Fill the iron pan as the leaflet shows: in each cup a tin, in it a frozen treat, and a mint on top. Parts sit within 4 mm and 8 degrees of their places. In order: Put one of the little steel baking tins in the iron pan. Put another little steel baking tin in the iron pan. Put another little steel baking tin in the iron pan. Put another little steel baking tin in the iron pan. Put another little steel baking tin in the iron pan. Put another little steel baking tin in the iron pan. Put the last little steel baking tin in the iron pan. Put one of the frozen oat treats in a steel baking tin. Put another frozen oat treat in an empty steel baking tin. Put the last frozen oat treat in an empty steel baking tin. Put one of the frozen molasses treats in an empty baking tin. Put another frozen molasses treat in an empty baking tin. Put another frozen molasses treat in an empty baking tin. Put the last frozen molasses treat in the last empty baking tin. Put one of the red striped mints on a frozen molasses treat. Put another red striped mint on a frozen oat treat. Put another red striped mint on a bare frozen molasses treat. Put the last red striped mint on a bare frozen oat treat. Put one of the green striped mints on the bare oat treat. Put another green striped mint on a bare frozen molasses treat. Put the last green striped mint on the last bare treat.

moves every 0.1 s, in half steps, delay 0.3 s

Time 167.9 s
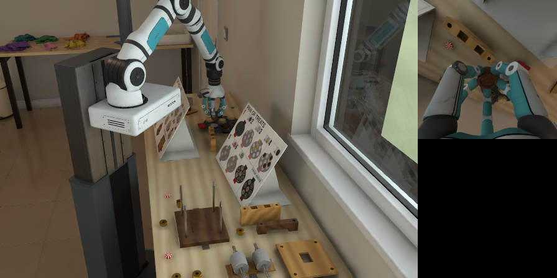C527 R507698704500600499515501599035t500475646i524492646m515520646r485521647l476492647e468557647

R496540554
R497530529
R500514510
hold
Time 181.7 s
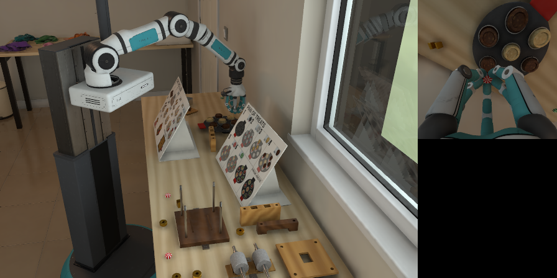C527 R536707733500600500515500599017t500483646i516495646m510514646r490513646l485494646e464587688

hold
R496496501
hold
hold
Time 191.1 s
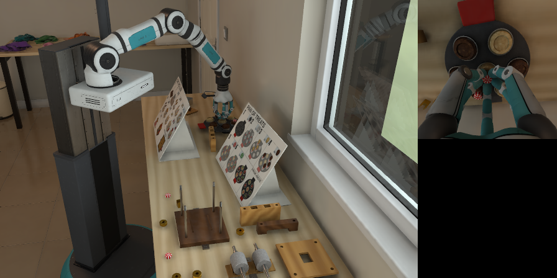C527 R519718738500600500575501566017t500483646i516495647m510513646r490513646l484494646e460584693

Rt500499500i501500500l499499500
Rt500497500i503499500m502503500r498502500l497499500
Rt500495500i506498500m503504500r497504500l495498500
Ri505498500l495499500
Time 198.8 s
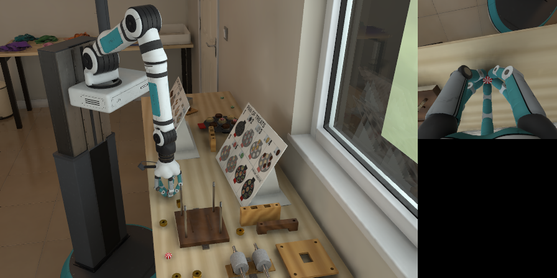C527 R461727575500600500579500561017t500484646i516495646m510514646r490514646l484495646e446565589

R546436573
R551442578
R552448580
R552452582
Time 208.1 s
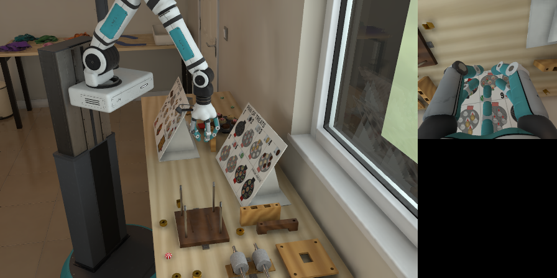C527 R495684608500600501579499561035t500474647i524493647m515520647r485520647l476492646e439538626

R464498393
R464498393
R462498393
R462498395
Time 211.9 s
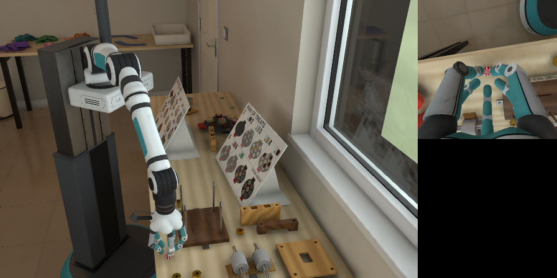C527 R468724491500600501579500561030t500476646i521493646m514519646r487519646l478493646e431600564

R498504502
R498506502t500501500i499500500m499499500r500499500l501500500
R498504502t500504500i496501500m497497500r502496500l504501500
hold
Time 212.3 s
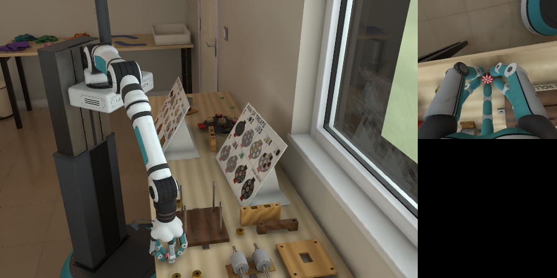C527 R468730491500600500579500561028t500477646i522493646m513518646r488518646l478493646e432605563

Rt500504500i496501500m497496500r502496500l504501500
R499506504t500504500i496501500m497496500r503496500l504501500
Rt500504500i496501500l504501500
Rt500499500i501500500m500501500r500501500l504502500
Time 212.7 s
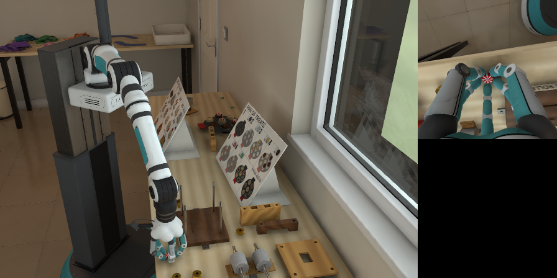C527 R468730491500600500579500561023t500480646i519494646m511516646r489515646l481494646e432606563

Rt500502498i497501498m498497498r502497498l503501498
Rt500506497i492503496m495493496r505493496l507502496
R497504505l506502496
R495490505
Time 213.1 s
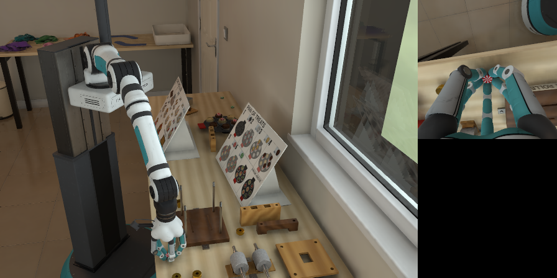C527 R469730491500600500580500561019t500482647i518494647m511514647r490514647l484495647e432606563

R495470505t500505498
R497436507
R498410513
R498396523
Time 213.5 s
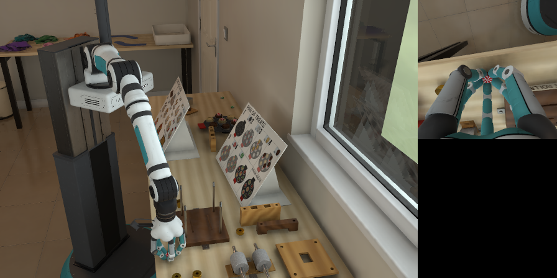C527 R468729491500600500579500561017t500483646i516494646m510513646r491513646l484495646e432605563

R496394535
R497400551
R498408565
R501420581
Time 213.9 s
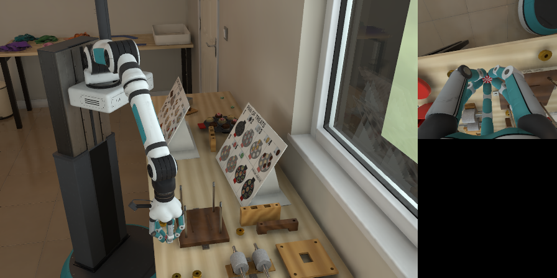C527 R468711494500600500580500561017t500483646i516494646m510513646r491512646l484495646e431589566

R505434593
R511448600
R516458605
R520468608
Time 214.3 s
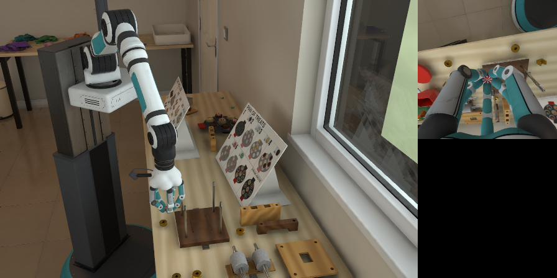C527 R468693509500600499579500561017t500483646i516494646m510513646r491512646l484495646e429566576

R524476607
R528482607
R530484606
R532486606
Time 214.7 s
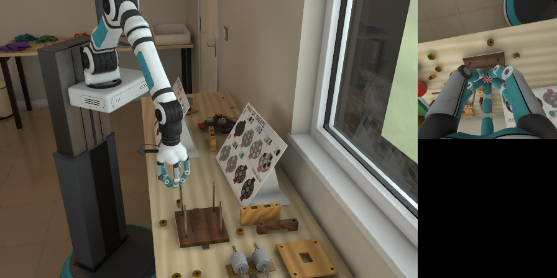C527 R472685531500600499580500561017t500483646i516494646m510513646r491512646l484495646e429551589

R532488606
R534490606
R534492606
R534496606
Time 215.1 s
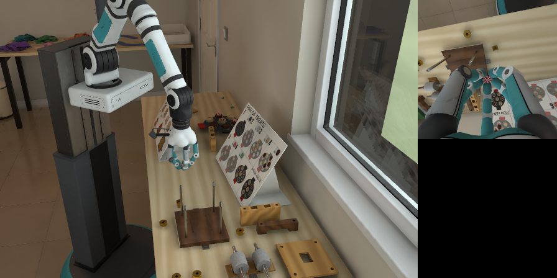C527 R479682554500600499580500561017t500483646i516494646m510513646r491512646l484495646e431543601

R534496606
R532496606
R532496606
R530500606
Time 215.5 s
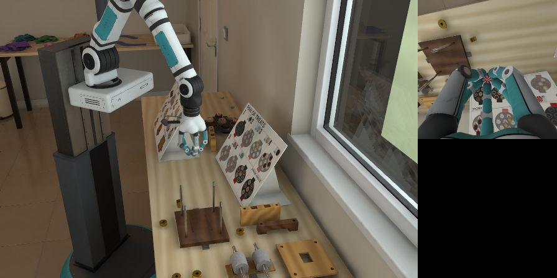C527 R487681576500600499580501561017t500483646i516494646m510513646r491512646l484495646e433539612

R530500606
R526500607
R524498607
R522500608
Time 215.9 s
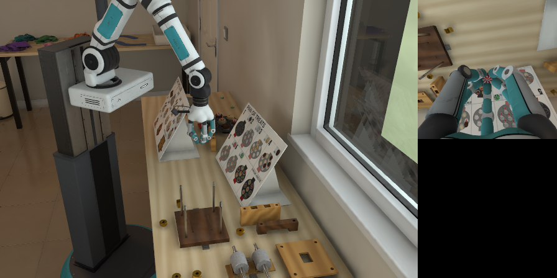C527 R494680599500600499580501561017t500483646i516494646m510513646r491512646l484495646e436537622

R520500608
R516502607
R514502607
R513502610
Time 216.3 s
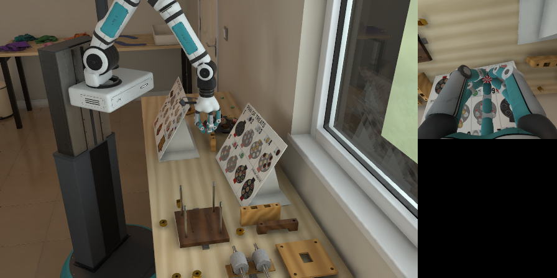C527 R499681623500600499580501561017t500483646i516494646m510513646r491512646l484495646e439537633

R513502610
R508502608
R506504609
R504504609
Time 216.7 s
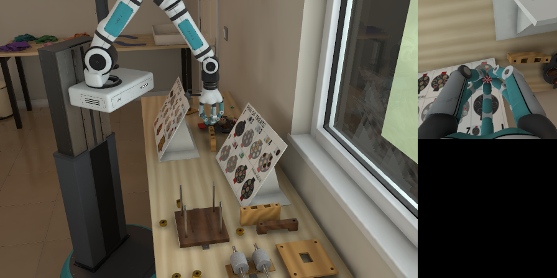C527 R503681646500600499580501561017t500483646i516494646m510513646r491512646l484495646e441537643

R502506609i493502496m496493495r505495496l505502497
R500508610
R500510610
R498512608
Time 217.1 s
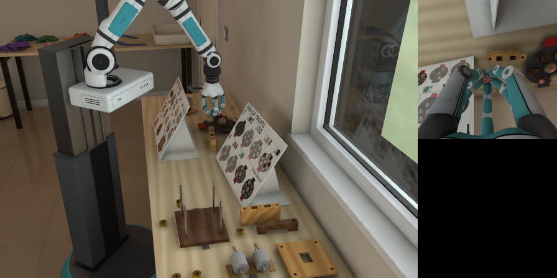C527 R505683670500600499580501561017t500483646i516494646m510513646r491512646l484495646e443540654

R496514609
R494518609
R494522607
R493526605
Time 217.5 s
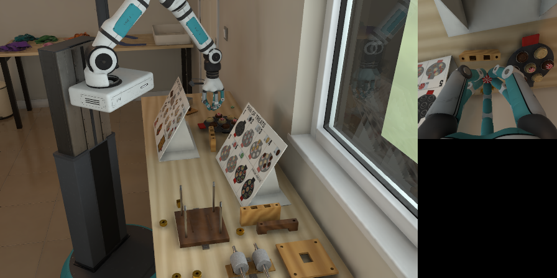C527 R505685694500600499580501561016t500483646i516494646m510513646r491512646l484495646e445544665

R493532603t500505497m496494497r504495497l505502498
R491538601
R490544598
R490550587
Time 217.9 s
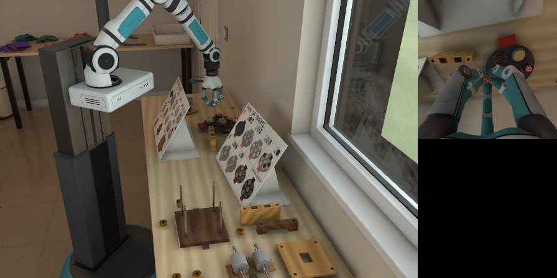C527 R504691717500600499580501561016t500483646i516494646m510513646r491512646l484495646e447551677

R492554575
R493544550
R493530528
R496512511
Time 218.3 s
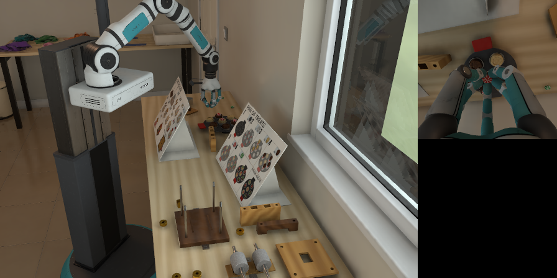C527 R503701737500600499579501561017t500483646i516494646m510513646r491513646l484495646e449563690

hold
hold
hold
Ri493503497r503494497
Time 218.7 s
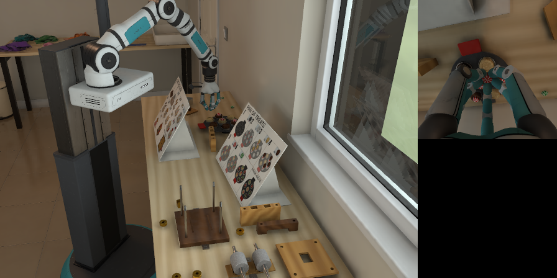C527 R502707743500600500580500561017t500483646i516494646m510513646r491513646l484495646e450570695

Rl506501497
R497498496
R497498494
hold
hold
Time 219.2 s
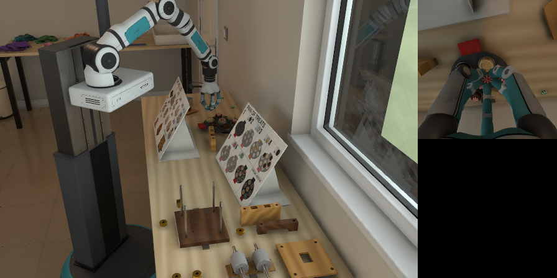C527 R502707743500600500579500561017t500483646i516494646m510513646r490512646l484495646e450570695

hold
R498508498
R500520498
R500534498i493502496r505495497l506502497
R500542498
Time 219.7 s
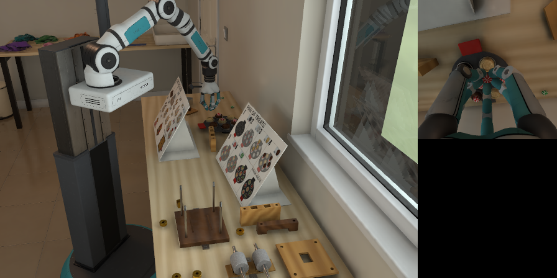C527 R502707742500600500579500561017t500483646i516494646m510513646r490512646l484494646e450570695

R500540498
R500532498t500504498i495502497m497495497r503496497l504501498
R498520498t500501499i498501499m499498499r501499499l502500499
R498510498t500499500i501500500m500501500r499500500l499500500
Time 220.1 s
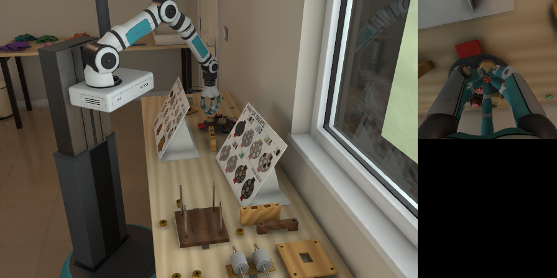C527 R502714742500600500579500561017t500483646i516494646m510513646r491513646l484494646e452575697

R498504498r500501500
R498502498t500499500i501500500m501501500r499501500l499500500
Rt500499500l499500500
Rt500497500i503499500m502502500r498502500l497499500
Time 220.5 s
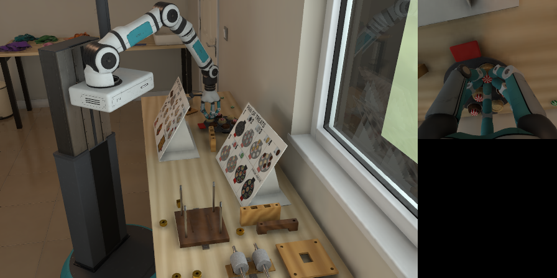C527 R502719742500600500580500561019t500482646i517494646m510514646r490513646l483494646e453578698

Rt500496500i505498500m503504500r496506500l495498500
Ri504499500m503504500r497505500l496499500
Rt500498500l497499500
R498494500
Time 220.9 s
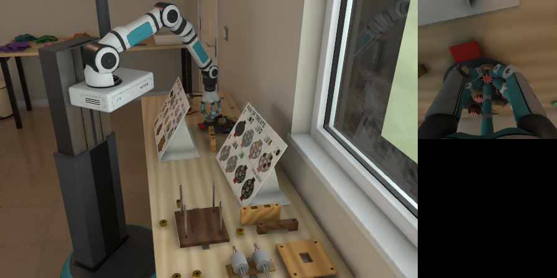C527 R502720742500600500579500561022t500480646i518494646m511515646r489514646l482494646e453579698

R498482502500498500500i501500500
R494466513t500498500i502499500m501502500r499502500l498500500
R489448537
R481440563500498500500r499501500
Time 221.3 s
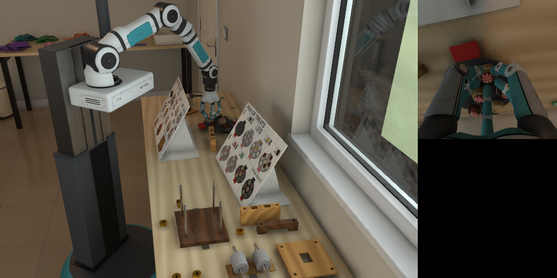C527 R502719742500600500579500561031t500477646i522493646m514519646r486519646l478492646e453579698

R470446581500496500500i501500500
R458458589500494500500
R443470588500492500500
R430482582500492500500
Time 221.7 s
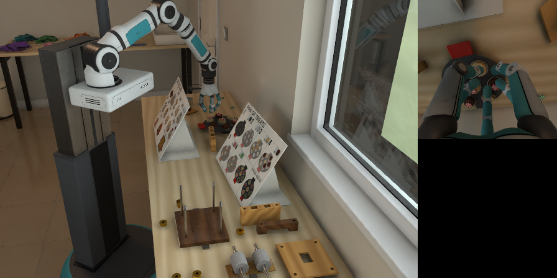C527 R500710750500600500579500562034t500475646i524492646m515520646r485520646l476492646e449574699

R418490572502492500500
R411496566502490500500
R407498558500490500500
R404502553500492500500
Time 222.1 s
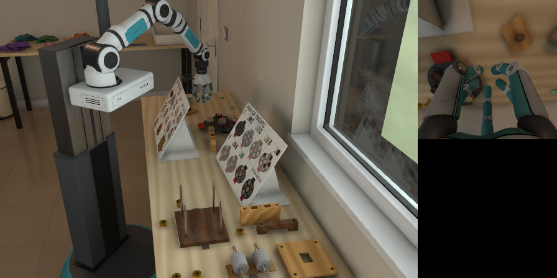C527 R489704768500600499575500566035t500475646i524492646m515521646r485520646l476492646e441575706

R401504547500492500500
R400510541502492502500
R400516541502492502500
R406526540500492500500
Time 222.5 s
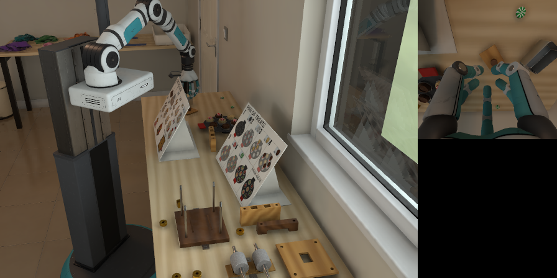C527 R470704782501600500571500570035t500475646i524492646m515521646r485520646l476492646e431575713

R417538536500492500500
R434544527
R459536518
R479524508
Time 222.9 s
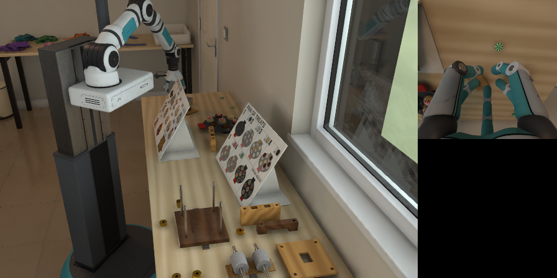C527 R449707791501600500567500575035t500475646i524492646m515521646r485520646l476492646e421577719

R494510501
hold
hold
hold
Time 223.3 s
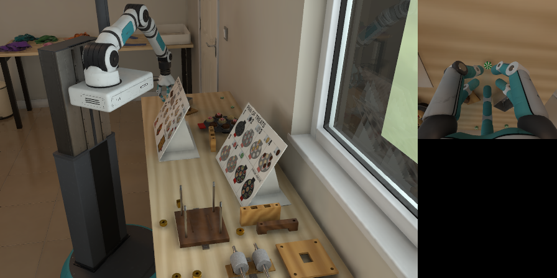C527 R439715796501600500565500576035t500475646i524492646m515521646r485520646l476492646e416584723

hold
hold
R502498498
R502498498500498500500
R501498496
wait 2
R500510498t500502500i498501500m499498500r501499500l502500500
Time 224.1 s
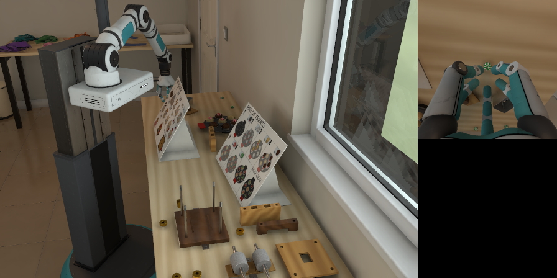C527 R439716796500600500565500576035t500475646i524492646m515521646r485520646l476492646e416584723

R502524498t500503499i496501498m497496498r503496498l504501498
R502540498t500501500i499500500m500499500r501499500l501500500
R502548498t500501499i498501499m499499499r501499499l502501499
R499548496t500504499i495502498m497496498r503496498l505502498
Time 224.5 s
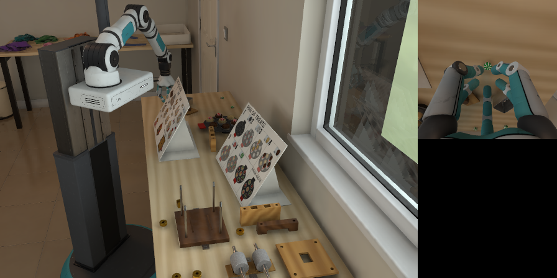C527 R439717796500600500564500576034t500475646i524492646m515520646r485520646l476492646e417585723

R500538498t500499500i501500500m500501500r500501500l499500500
R500524498t500502499i497501499m498497499r502497499l503501499
R500514498t500498501i503499502m502502502r498502502l497499502
hold
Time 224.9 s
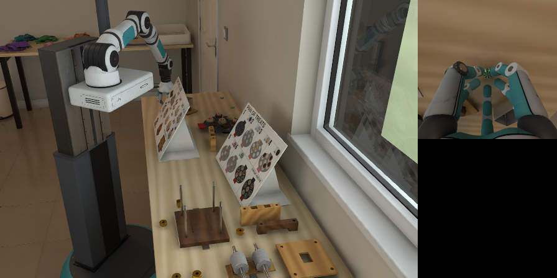C527 R439726796500600500564500576028t500478645i521493645m513518645r487518645l479493645e417593725

R500502498i502499502m501501502r499501502l498499502
Rt500503501i498501501m498498501r502498501l503501501
R501500496i497501501m498497501r503497501
R501502496t500504500i496502500m497496500r503496500l505502500
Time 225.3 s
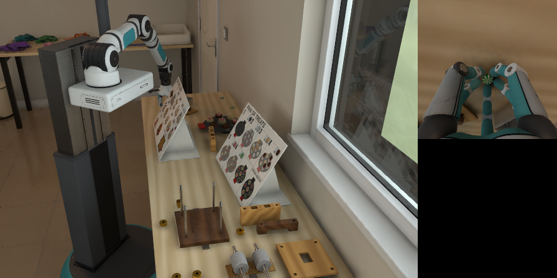C527 R439730796500600500564500576028t500478646i521493646m513517646r487517646l479493646e417596726

R499504496t500505500i495502500m497496500r504495500l505502500
Rt500505500i495502500m496496500r504495500l505502500
Rt500501499i498501499m499498499r501499499l502501499
Rt500503497i494502496m496494496r504495496l506502496
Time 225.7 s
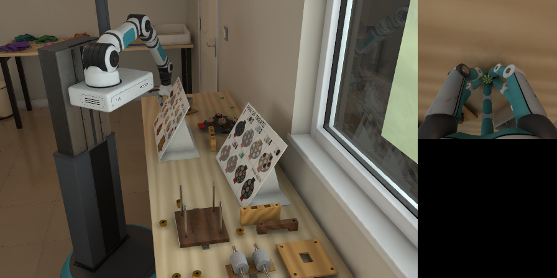C527 R439730796500600500564500576022t500481647i519494647m511515647r489515647l482494647e417596726

Rt500505497i492503495m495493495r505493495l508503495
R499502494
R501488494i494502496m496494496r505494496l507502496
R505472493
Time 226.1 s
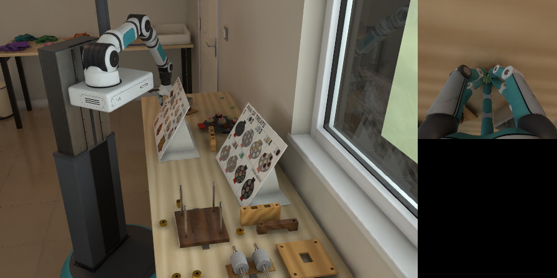C527 R439730796501600500564499576018t500482646i517495647m510513647r490513647l484495647e417596726

R518446488
R533428482l506502497
R554424474
R573434464
